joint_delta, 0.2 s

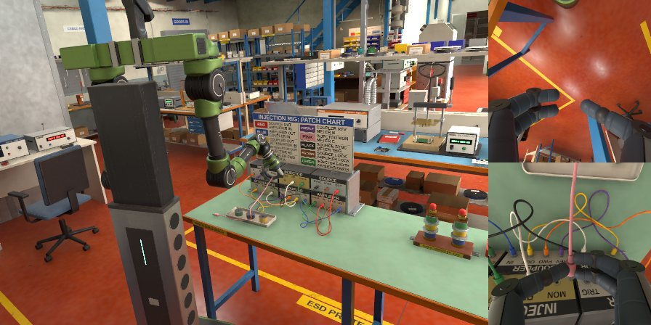R joints 9 -1 105 -34 -90 -90, 502 -330 159, 26 7 -96, 12 99 10, 4, tips 0 -9 125, 12 12 130, -12 12 131. L joints 2 -18 116 -43 -99 -68, 372 319 135, 25 11 -96, -42 91 0, 27, tips 0 23 129, 12 -21 131, -12 -21 131. Torso joints 816. Base. Camera -1069 -805 838, 88 35 -33, 34 -94 -9

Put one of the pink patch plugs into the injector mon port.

R525561386494535541496t500517487i500483490m500481488 L500499501500500500499t500500500i500500500m500500500 B500500500
